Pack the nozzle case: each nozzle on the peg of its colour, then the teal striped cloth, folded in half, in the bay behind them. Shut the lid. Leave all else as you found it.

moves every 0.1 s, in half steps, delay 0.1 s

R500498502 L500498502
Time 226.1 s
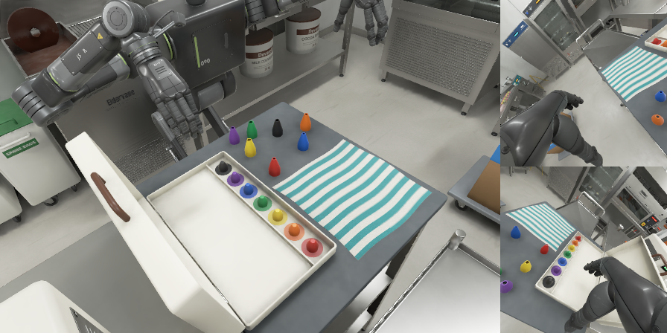C546 R452608395500600500563500423096t515488623i521606624m504606625r487607622l472604602e368600410 L559594454500600500436500577096t515512623i521394624m504394625r487393622l472396602e570582539

hold
Li501500500r500511501l500502501
Li502500500m501500500r500542494l502524507
Lm502500500r502564467l506554496
Li502500500r503552448l507562468
Lr502524453l504539454
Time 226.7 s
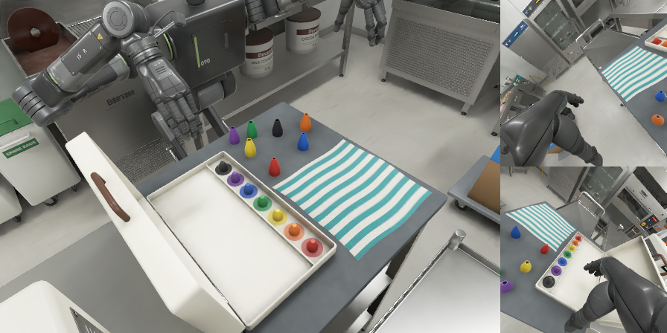C546 R452608395500600500563500423096t515488623i521606624m504606625r487607622l472604602e368600410 L559595454500600500436500577096t515512623i523395624m505394625r488449604l476436606e570582539

Ll502512462
Lr500500493
Lr500500498
Rm500498500 Lr500500498l500500498
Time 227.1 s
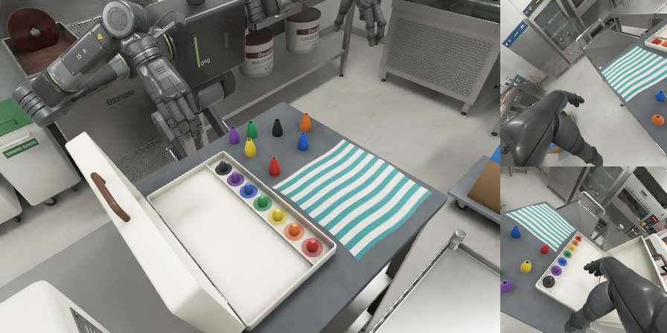C546 R452608395500600500563500423096t515488623i521606624m504606625r487607622l472604602e368600410 L559594454500600500436500577096t515512623i524395624m506394625r490460568l479461561e570582539

Ri498500500m500481499r500489501l500498501
Ri496500500m500456485r500458494l502476507
Ri495500500m502444462r502436467l506446496
Rm502458456r503448447l507438468
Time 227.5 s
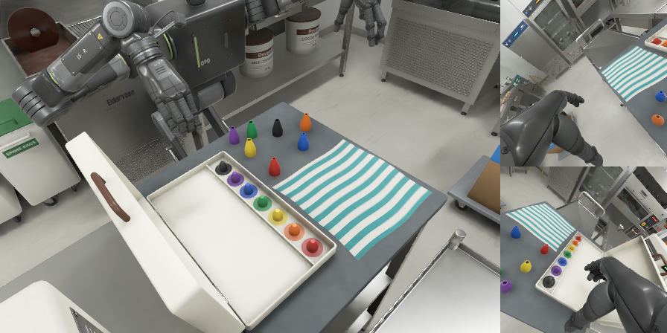C546 R452608395500600500563500423081t515488623i518606624m504562610r488564615l474578609e368600410 L559594454500600500436500577096t515512623i524395624m506394625r490460566l478461560e570582539

Ri498500500m502481468r502475456l504461454
Rl502488462
Rm500499493
Ri499499500m500500495r500501495l501501494 Li500502501
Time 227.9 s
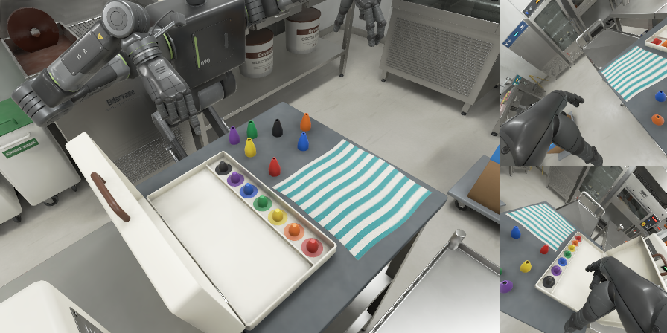C546 R452608395500600500563500423071t515488623i516605624m506543578r490539571l479539562e368600410 L559594454500600500436500577096t515512623i524395624m506394625r490460566l478461560e570582539

R508498508500498500500t500506501i499494501l500500498 L495508512500508500500t500494501i500509501m500506500
R523498517500494500500t500511501i500489501 L487522527500522500500t500489501i500514501m500512500
R539496526500488500500t500512501i500486501 L482532539500532500500t500489501i500512500m500512500
R551496532500486500500t500513500i500487500 L480536543498534500500t500487500i500510499m500512500
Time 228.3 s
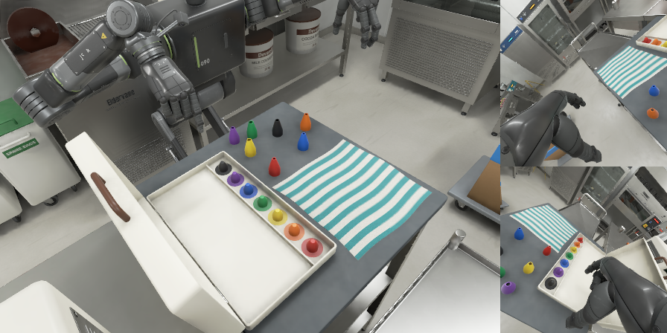C546 R456608397500600500567500426056t515498624i515594625m506544574r490540567l478539560e372599408 L556599459500600500447500585081t515502624i524408626m506404625r490460566l478461560e572586545

R558498533500486500500t500513500i500487500 L480536541498534500500t500487500i500511500m500512500
R562498535498484500500t500513500i500488500 L480536539500534502500t500487500i500505500m500512500
R564498535498482500500t500513500i500487500 L478536539502534502500t500494500i500506500m500505500
R564498535500482500500t500512500i500495500 L478534539500536502500t500496500m500505500
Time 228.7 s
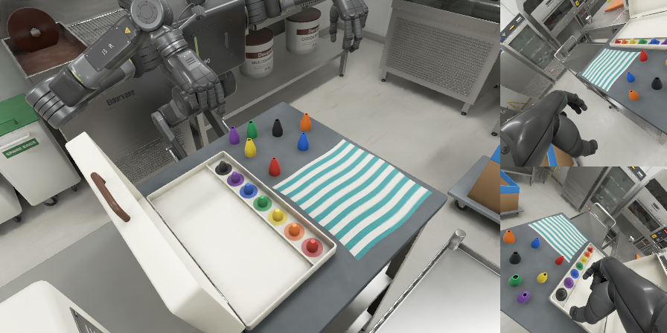C546 R469608404500600500575500434033t515513624i515578625m506544574r490540567l478539560e384597403 L552607467500600500469500595057t515489624i524417625m506417625r490460566l478461560e574593555

R562498537500482500500i500495500e555488487 L480534539500536500500t500492500i500506500m500504500r500500499l501500499
R562498537500482498500t500502500i500495500r500500499e556486491 L480536541500534500500t500499500i500501500m500502500r501500500l501500500
R562496537500482498500t501515497i502479496m500500498r500500497l501500498 L478536539500534500500t500493499i500504500m500504499r500500499l501500499
R564498535500482500500t500499500i500499500m501500500r500500499l501500500 L478536539500534502500t500503500i500499500m501500500r500500501l500500501
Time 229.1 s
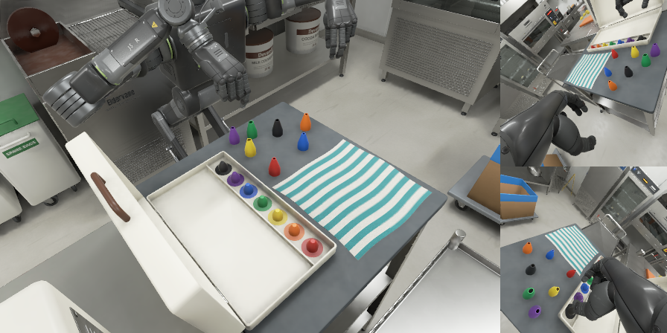C546 R485608412500600500584500446013t516526623i516564624m506543573r490540565l479539559e396595401 L547616476500600500498500600047t515483624i524422625m506421625r490460565l479461559e574599565

R562498533500484500500t501514497i501488497m500500499r500500499l500500499 L478536539500534502500t500502500i500499500
R558498533500484498500t500494501i499510502m500500501r500500501l500500501 L480536539500534500500
R549498530500486498500t499496501i499506501r500500501 L478534539500534500500m500499500
R539498524500488500500m500500501 L478532537500534502500l500500499
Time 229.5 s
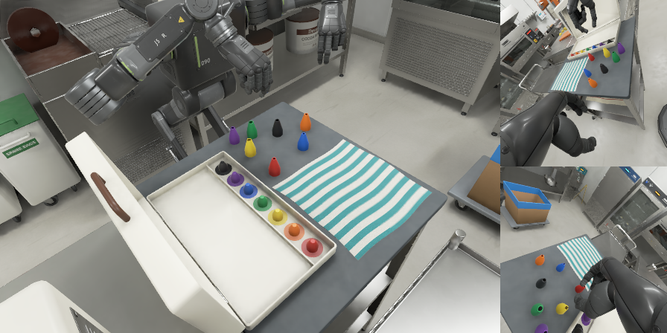C546 R496608418500600500589500454016t515525624i515569625m506543574r490540566l479539559e408594401 L544623483500600500520500598051t515486624i524420625m507420625r490460566l479461560e572604574

R525498515 L483524527500524502500
R510498508500498498500t500499500 L491512512500512500500
hold
hold
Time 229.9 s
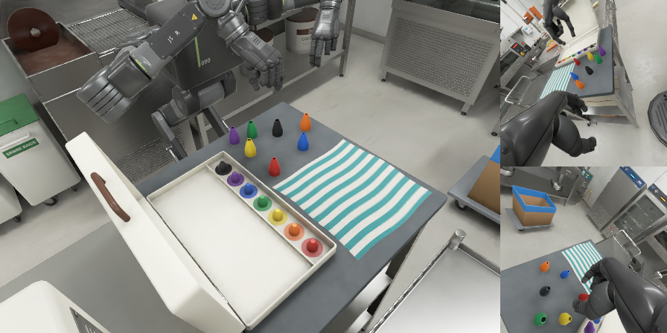C546 R499608420500600500590500457020t515522624i515572625m506543574r490540566l479539559e412594401 L542626486500600500531500595051t515486624i524420625m507420625r490460566l478461559e571606578

R496498498500500500500
hold
hold
L498496502
hold
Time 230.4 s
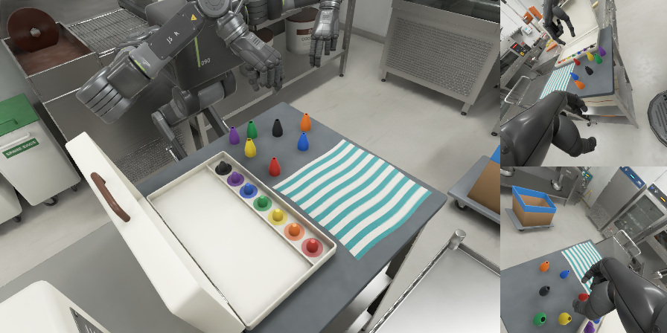C546 R499608420500600500590500457020t515522624i515572625m506543574r490540566l479539559e412594401 L542626486500600500531500595051t515486624i524420625m507420625r490460566l478461559e571606578

hold
hold
B502496495
B506487481
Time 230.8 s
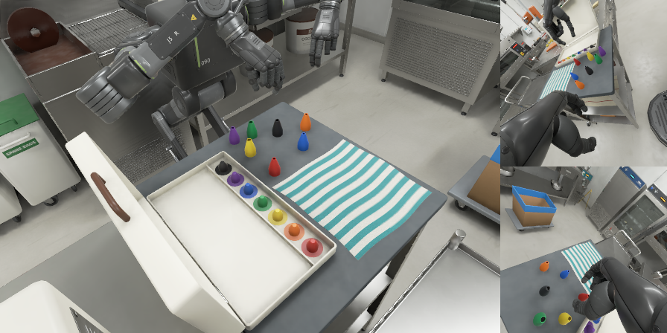C546 R499608420500600500590500457020t515522624i515572625m506543574r490540566l479539559e411594400 L542626486500600499531501595051t515486624i524420625m507420625r490460566l478461559e571606577

B511475464
R492502490 B515464449
B518456440
L494498494 B519454437
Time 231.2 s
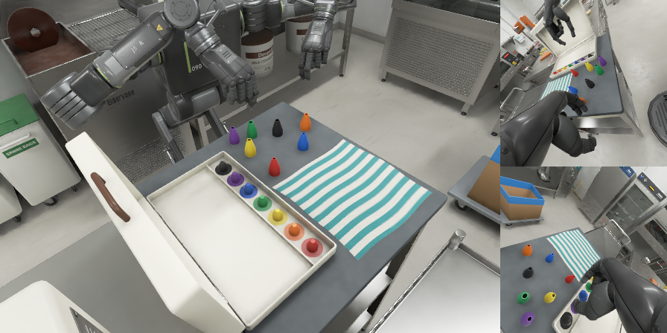C546 R475608399500600500583500444020t515522624i515572625m506543574r490540566l479539559e386594393 L527626458500600500544500590051t515486624i524420625m507420625r490460566l478461559e570606544

B518457440
B515464450
B511474463
B506487480
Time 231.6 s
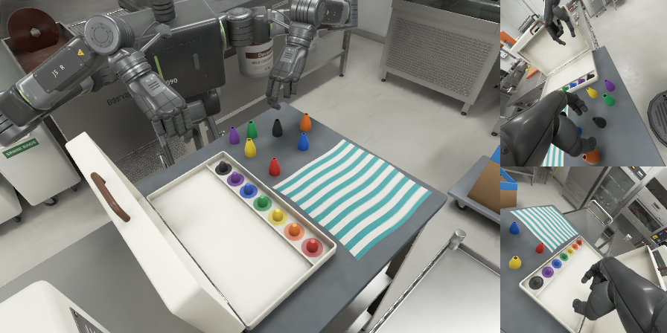C546 R446608380500600500574500432020t515522624i515572625m506543574r490540566l479539559e358593388 L506626430500600500557500582051t515486624i524420625m507420625r490460566l478461559e562606510

hold
hold
hold
hold
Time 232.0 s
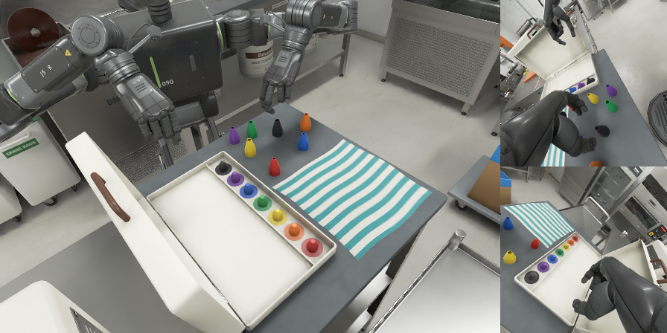C546 R446608380500600500573500432021t515522624i515572625m506543574r490540566l479539559e357593388 L507626430499600500558501581051t515486624i524420625m507420625r490460566l478461559e562606508

hold
hold
hold
hold
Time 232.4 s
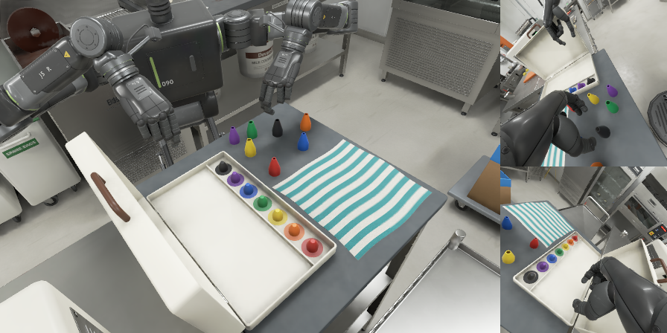C546 R445608379500600500573500432021t515522624i515572625m506543574r490540566l479539559e356594388 L506626429500600500558500581051t515486624i524420625m507420625r490460566l478461559e562606508

hold
hold
L498514502t500497500i500503500m500503500
L500530502t500495500i500505500m500505500
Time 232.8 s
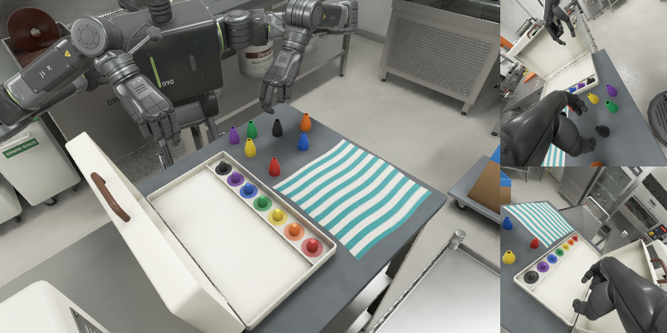C546 R445608379500600500573500432021t515522624i515572625m506543574r490540566l479539559e356594388 L506627430500600500558500581051t515486624i524421625m507420625r490460566l478461559e562606508

L500538502t500495500
L500536502t500496500i500504500m500504500
L498522504t500492499i500504500m500504499r500500499
L498506502t500499500i500502500m500502500
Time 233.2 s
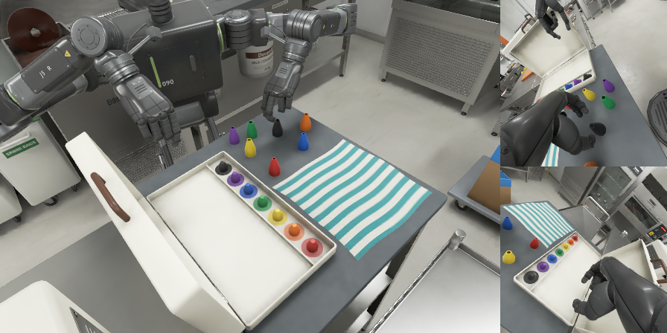C546 R445608379500600500573500432021t515522624i515572625m506543574r490540566l479539559e356594388 L506634430500600500558500581036t515478624i524427625m507427625r490460566l478461559e562608511

Lt500494499i500503499m500503499
Lt500502500i500499500m500500501
L498502502t500499500i500502500m500502500
L498516502t500498501i500503501m500504501r500500501
L498532502m500505500
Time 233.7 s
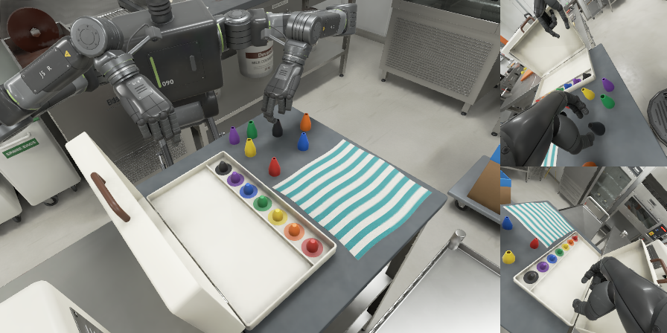C546 R445608379500600500573500432021t515522624i515572625m506543574r490540566l479539559e356594388 L506636430500600500558500581033t515477624i524429625m507429625r490460566l478461559e562608512

L498538502t500496500i500505500m500505500
L498532502t500495500i500506500m500505500
L498518500t500495500i500506500m500505500
Li500505500m500505500
